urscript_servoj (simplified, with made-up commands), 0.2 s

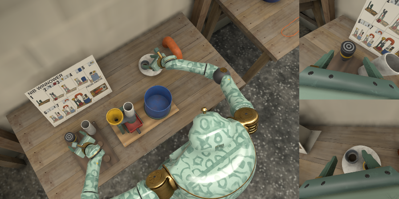R joints 74 28 -73 70 59 -46 -140, 731 -144 99, 68 29 -67, 38 -93 -1, 76. L joints 53 80 -66 114 33 -63 -76, 544 474 129, 74 31 -60, 39 -92 2, 90. Torso joints 256. Base. Camera 111 283 1495, 27 -19 -94, -57 -82 0
right: servoj([1.2895, 0.4903, -1.2807, 1.2186, 1.0276, -0.8009, -2.4504])
right: rq_move(79)
left: servoj([0.9275, 1.3961, -1.1531, 1.9952, 0.5684, -1.0983, -1.3221])
left: rq_move(46)
set_torso([0.256])
set_base([0.000, 0.000, 0.0000])

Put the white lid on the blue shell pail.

right: servoj([1.2863, 0.4827, -1.2812, 1.2053, 1.0199, -0.7999, -2.4438])
right: rq_move(72)
left: servoj([0.9273, 1.3958, -1.1533, 1.9944, 0.5677, -1.0974, -1.3221])
set_base([0.000, 0.000, 0.0002])
